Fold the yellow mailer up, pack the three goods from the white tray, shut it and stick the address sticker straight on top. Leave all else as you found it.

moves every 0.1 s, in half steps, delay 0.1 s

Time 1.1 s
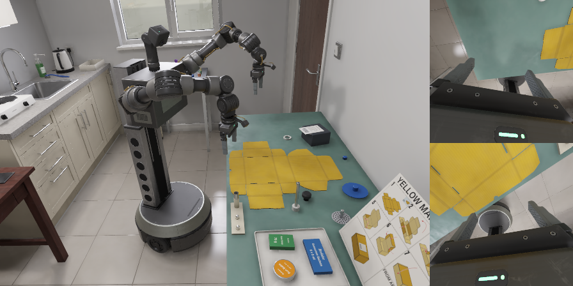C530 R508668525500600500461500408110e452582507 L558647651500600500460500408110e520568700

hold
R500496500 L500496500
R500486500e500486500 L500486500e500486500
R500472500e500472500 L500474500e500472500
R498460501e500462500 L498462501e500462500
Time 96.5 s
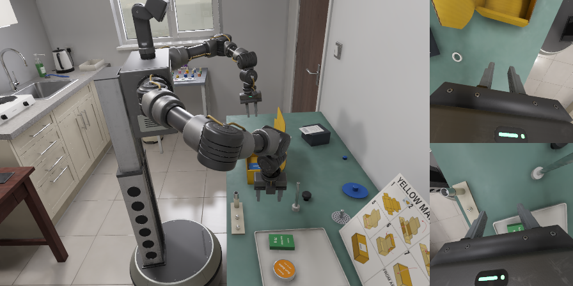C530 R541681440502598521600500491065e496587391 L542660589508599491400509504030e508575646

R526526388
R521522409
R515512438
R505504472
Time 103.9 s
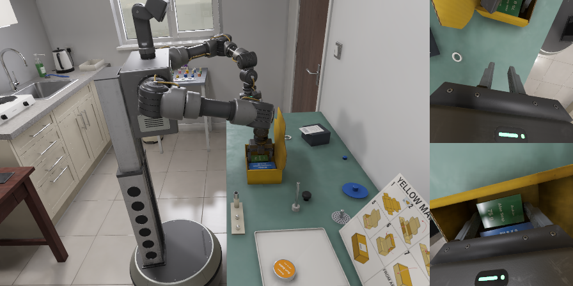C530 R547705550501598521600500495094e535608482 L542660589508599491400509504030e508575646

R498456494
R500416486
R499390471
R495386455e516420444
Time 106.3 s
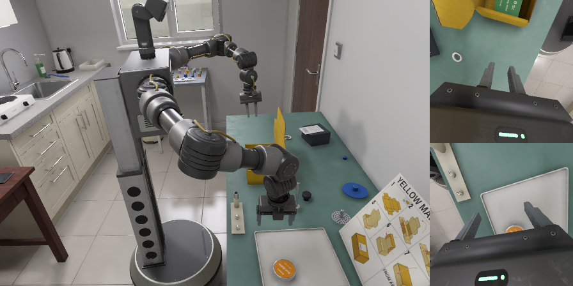C530 R541683411501598521600500494094e486587386 L542660589508599491400509504030e508575646

R513516387
R510512411e517502510
R507508451
R504502485
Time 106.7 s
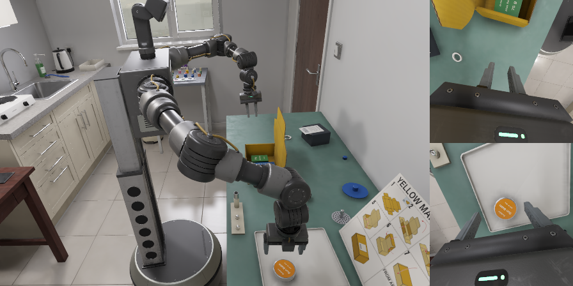C530 R542686391501598521600500494094e488588387 L542660589508599491400509504030e508575646

hold
hold
hold
hold
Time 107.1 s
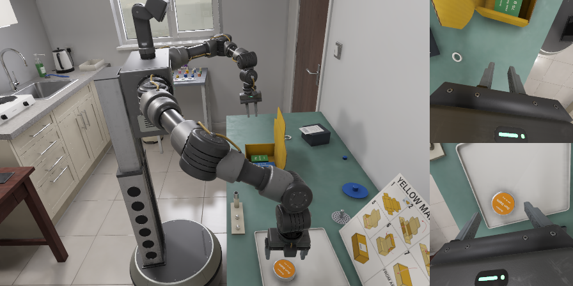C530 R543687389501598521600500494094e489588387 L542660589508599491400509504030e508575646

hold
R501500502
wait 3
R500522500500500500494
R501544502
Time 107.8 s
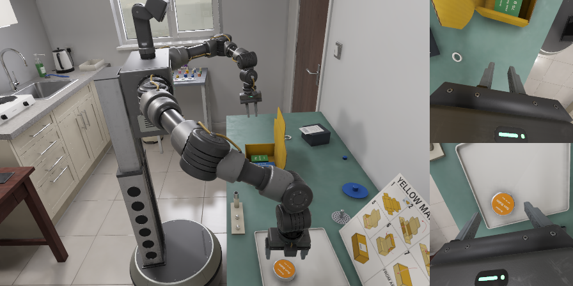C530 R543687389501598521600500494094e490589388 L542660589508599491400509504030e508575646

R501556502
R501558502
R500554500
R500546500
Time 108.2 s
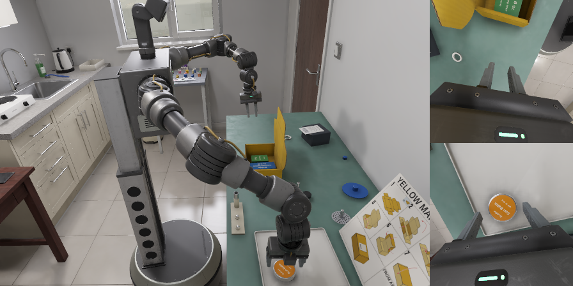C530 R543699389501598521600500494088e494595391 L542660589508599491400509504030e508575646

R500526500
hold
hold
hold
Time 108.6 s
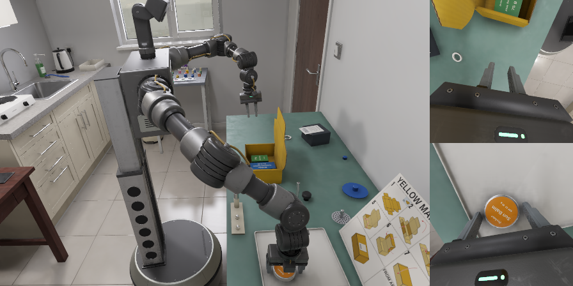C530 R543704389501598521600500494088e495598392 L542660589508599491400509504030e508575646

hold
R500500500500500500460
R500500500500500500460
R498500501500500500460
R498500501500500500460
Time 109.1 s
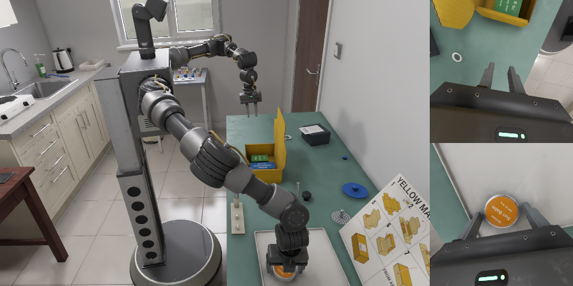C530 R543704389501598521600500494078e495598392 L542660589508599491400509504030e508575646

R500500500500500500460
R500500500500500500490
R500500500500500500490
R500500500500500500490
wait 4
R500468500
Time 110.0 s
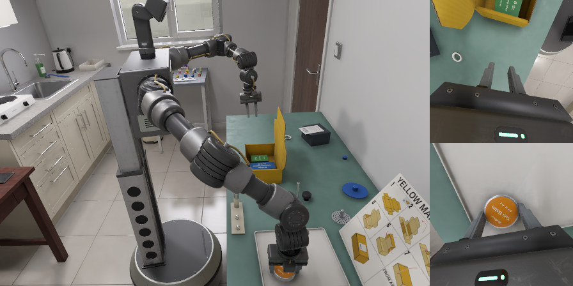C530 R543704389501598521600500494069e495598392 L542660589508599491400509504030e508575646

R498436504
R494414526
R492412555
R490434586e478466484
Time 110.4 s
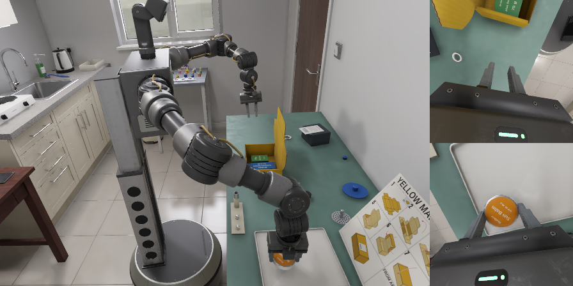C530 R543688395502598520600499494069e488589387 L542660589508599491400509504030e508575646

R488464610
R487478623
R487480623
R488478624
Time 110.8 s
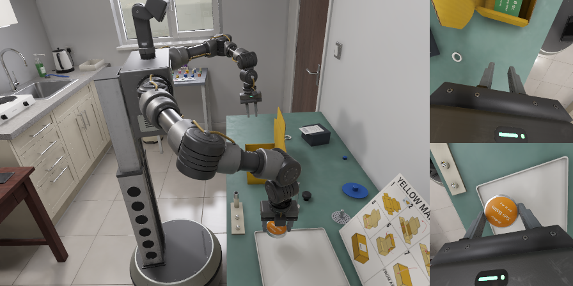C530 R540682419502598520600500494069e488587387 L542660589508599491400509504030e508575646

R485480624
R484480622e547494528
R487480623e558492537
R490482623e561494545
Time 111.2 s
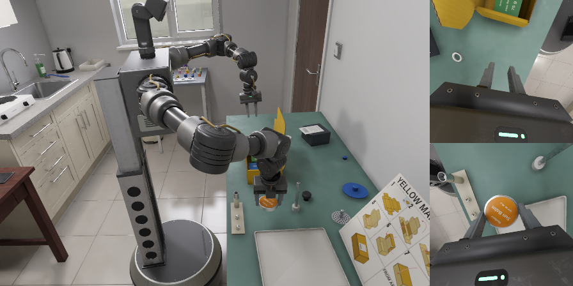C530 R538677446502598520600500494069e497586392 L542660589508599491400509504030e509575646

R491484622e568502554
R498486624e575502567
R501492622e580500581
R508496625
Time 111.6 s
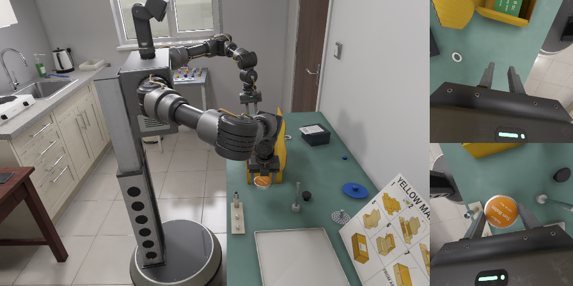C530 R538675473501598520600500494069e514586406 L542660589508599491400509504030e509575646

R514500623
R518502622
R520506624
R521508623e551508613
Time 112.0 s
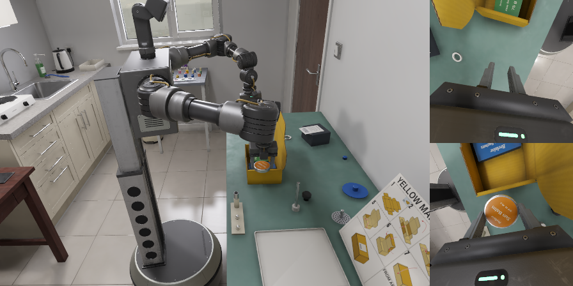C530 R542676499501598520600500494069e529588429 L542660589508599491400509504030e509575646

R521514615e543506615
R516544584
R510580545
R504602509
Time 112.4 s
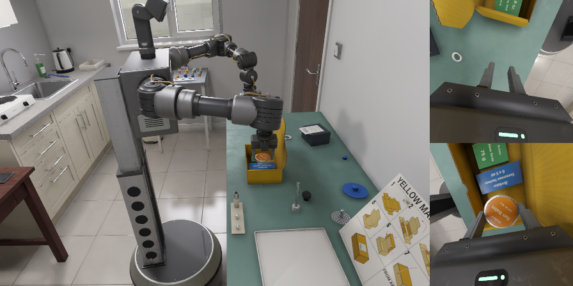C530 R546685518501598520600501494069e536594448 L542660589508599491400509504030e508575646

R500604490
R500586486
R500560493
R499532498
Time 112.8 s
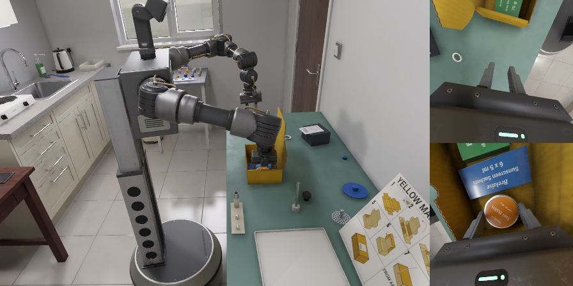C530 R546703517501598521600500494069e533607449 L542660589508599491400509504030e508575646

hold
hold
hold
R499502496500500500510
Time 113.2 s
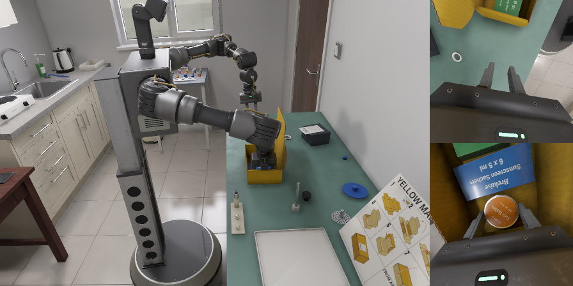C530 R546704517501598521600500494069e533608449 L542660589508599491400509504030e508575646

hold
hold
hold
R501494502
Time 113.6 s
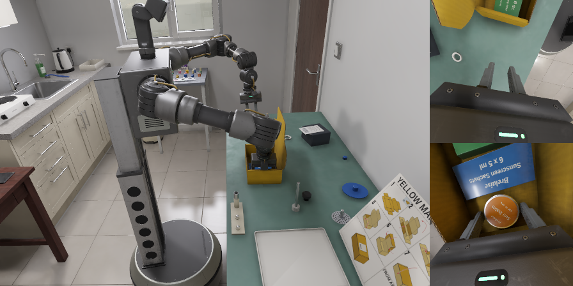C530 R546705516501598521600500494079e533608449 L542660589508599491400509504030e508575646

R500464507e508470504
R501430512
R499404513500498500500
R497394510499492498500
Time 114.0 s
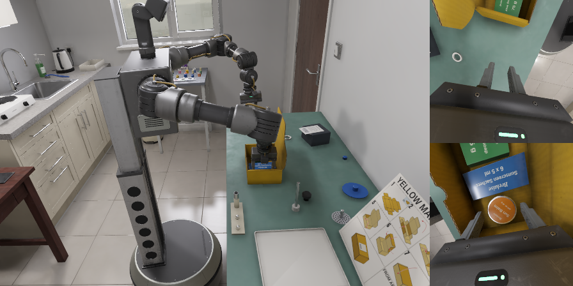C530 R546695518501598521600500494079e534602449 L542660589508599491400509504030e508575646

R492390489493470493500
R482400461488448487500
R478412442486430483500e495412469
R476424431482420481500e491416470
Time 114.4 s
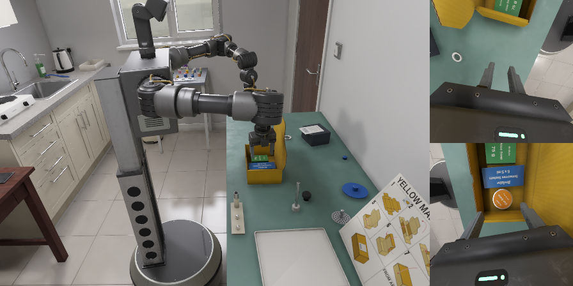C530 R543670512504599515595492529079e535582445 L542660589508599491400509504030e508575646

R479438436483426483500
R482454451488442487500
R490476473493468493500
hold
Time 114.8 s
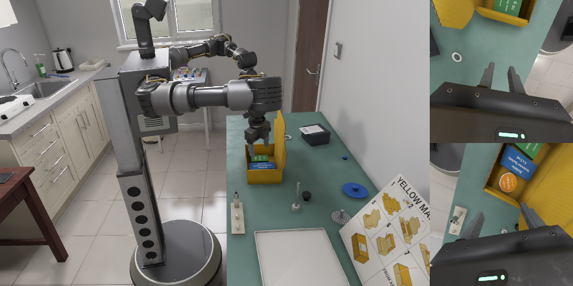C530 R539660502510599509574487566079e533571439 L542660589508599491400509504030e509575646

hold
R500500500
hold
hold
hold
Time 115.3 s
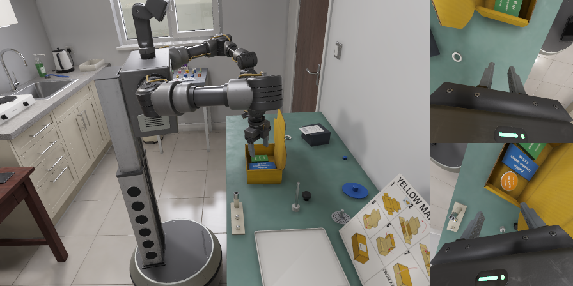C530 R539660501510599508574488566079e533571439 L542660589508599491400509504030e508575646

R499498498
hold
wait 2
B498500495
B493500481
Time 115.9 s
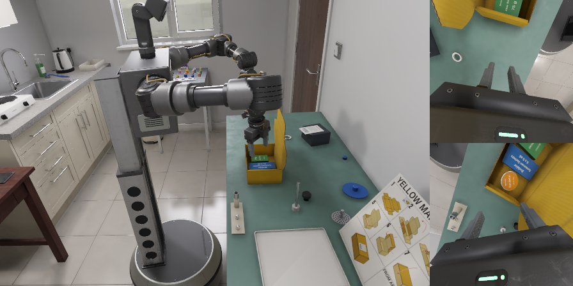C530 R539660501510599508574488566079e532571438 L542660589508599491400509505030e509575646

R499500498 B487500462
L495496493 B482501448
R494498492 L497496492 B481501443
B484501451
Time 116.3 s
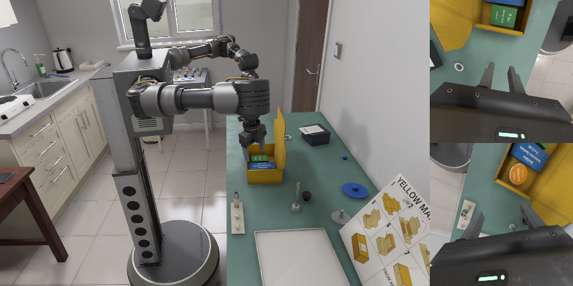C530 R529660487510599507581488558079e512571424 L542660574507599490402509516030e516575633

B489501467
R506502508
R507502510 L504504509
hold
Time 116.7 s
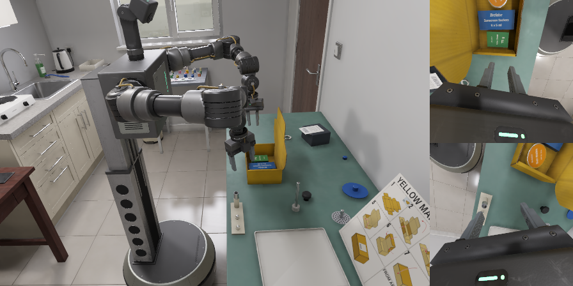C530 R520660477511599506585487551079e502571418 L541660563506599490403509524030e519575626

hold
hold
hold
hold
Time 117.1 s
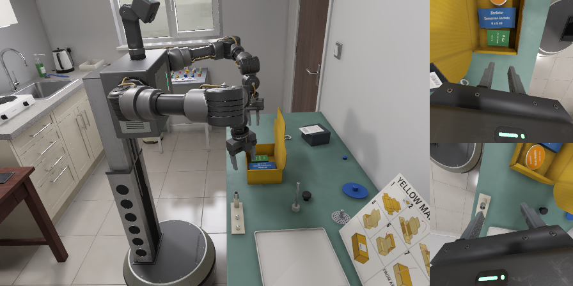C530 R521660478511599506585488551079e503571418 L541660564506599489403509523030e519575627

hold
hold
hold
R512492503499480498460 L500490517502524499505e493468510
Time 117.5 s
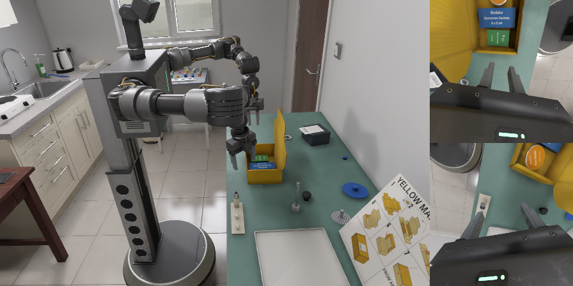C530 R521660478511599506585488551079e503571418 L541660564506599489403509523030e518575627

R526484509499456498460 L502482540504552495500e484454526
R538476515499440498460 L507474554505570494500
R544474517498432497463 L507474554505578494500
R546474516498428497500 L511474546505584494500
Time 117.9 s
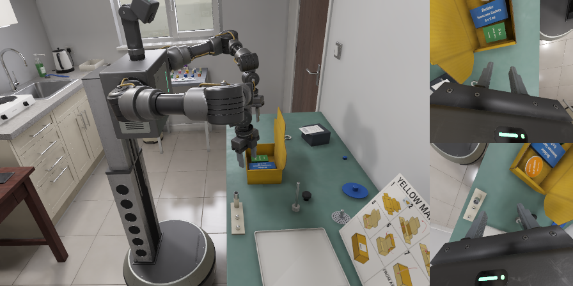C530 R527656480509599508563487577051e504568420 L542656572506599490420510559035e515567633

R545474515496426498500 L516474536505586494500
R547472513498426497500e508470529 L519474523504586495500
R547474513498426497500 L523474511503586493500
R547476513498424497500 L526478501503586493500e502472482
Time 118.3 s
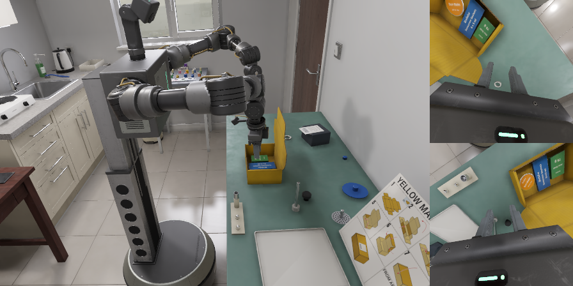C530 R537651483506599511513489598035e506563426 L546650579504599490472511595035e513562636

R545478515498426497500 L528480495502584496500e506474474
R547482513499426496500 L531482488501586494500e509484471
R545488515498426494500 L533486484500586493500
R545494515500424493500 L536492484500586493500
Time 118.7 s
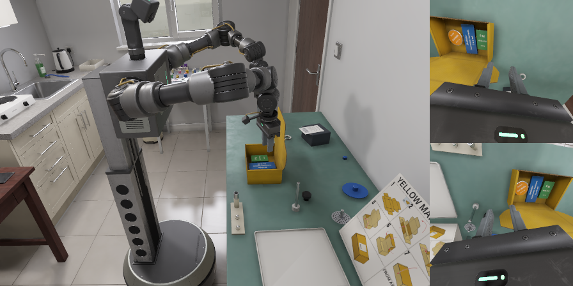C530 R547646486502599511459490591035e508559435 L552646577501599489535510593035e514558629

R542498514500426493500 L537496486500584493500
R541506513500426493500 L538502485499584491500
R544510513503426493500 L542508483497586492500
R541514513503428493500 L543514481497584492500
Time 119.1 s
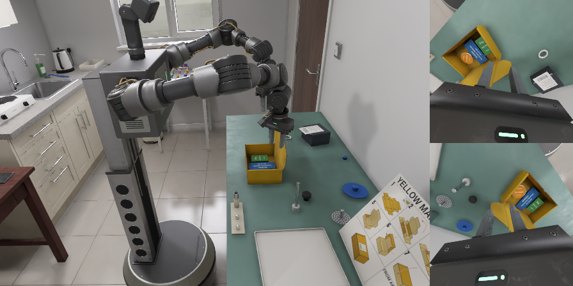C530 R556647489500599512416493555035e511558445 L560646574499599488584507554035e517556620

R537514510503434493500 L543516481496578491500
R530512508503444493500 L537514486497568492500
R523508508503458493500 L527512490498554494500e511520467
R511504505502476496500 L514506495498530497500e508520487
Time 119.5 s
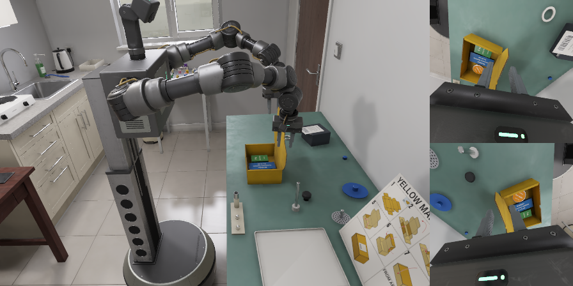C530 R564650491498599514401497512035e513559452 L569649570497599487600504502035e520559610

R503500500
L500498500
hold
R500500500
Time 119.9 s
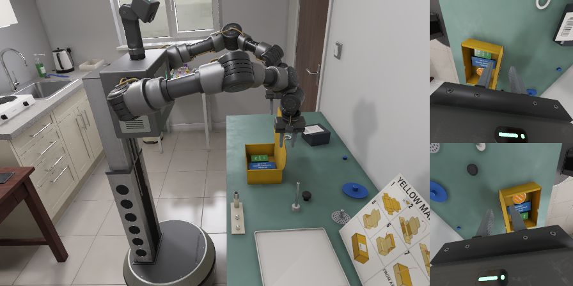C530 R565650492499599514400498505035e513559453 L570650570496599486600503494035e520560610

hold
R498508501 L499508498
R498520504 L497520500
R499530506 L496530498
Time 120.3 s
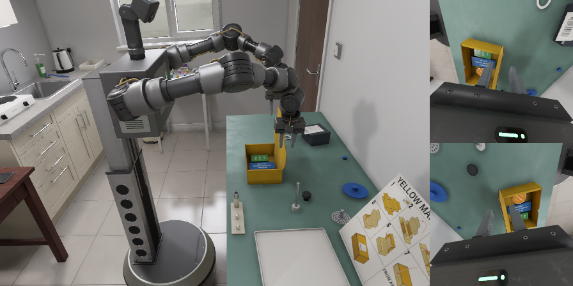C530 R565652492499599514400498506035e513560453 L569652570496599486600503494035e520561610

R500536507 L498536497502498499500
R500536507 L499536496
R499536506 L499536496
R500526503 L499526496
